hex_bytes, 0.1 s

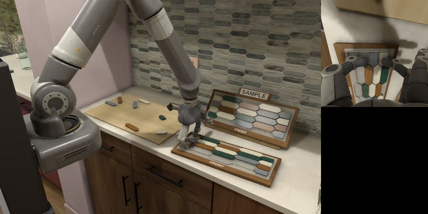R 110 596 934, 7 99 10, 56 -12 82, 37, tips 0 -32 158, 30 118 163, 0 29 160, -30 123 158. Base. Camera 620, -1 43 90, 100 3 0

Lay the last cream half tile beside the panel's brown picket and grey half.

8008017FA800800800C0D8008008008008157EF800800800800800800800800800
